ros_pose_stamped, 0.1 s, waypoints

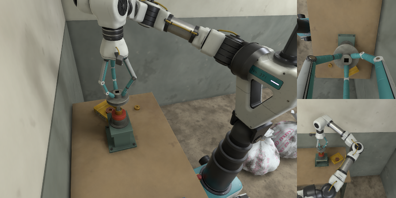R 539 -218 255, 0 0 -100, 82 -57 0, 28, tips 0 -21 199, 17 10 199, -18 10 199. Camera 665 282 648, -35 -69 -63, -91 41 6
pose: {position: {x: 0.5389, y: -0.2176, z: 0.2550}, orientation: {x: -0.887, y: -0.462, z: 0.001, w: 0.001}}
gripper: {position: 0.0277}
thumb: {thumb_x: 0.0000, thumb_y: -0.0206, thumb_z: 0.1985}
index: {index_x: 0.0171, index_y: 0.0100, index_z: 0.1989}
middle: {middle_x: -0.0176, middle_y: 0.0102, middle_z: 0.1988}

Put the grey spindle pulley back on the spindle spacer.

pose: {position: {x: 0.5384, y: -0.2175, z: 0.2568}, orientation: {x: -0.885, y: -0.466, z: 0.000, w: -0.001}}
gripper: {position: 0.0132}
thumb: {thumb_x: 0.0000, thumb_y: -0.0028, thumb_z: 0.1926}
index: {index_x: -0.0058, index_y: -0.0037, index_z: 0.1890}
middle: {middle_x: 0.0040, middle_y: -0.0027, middle_z: 0.1898}
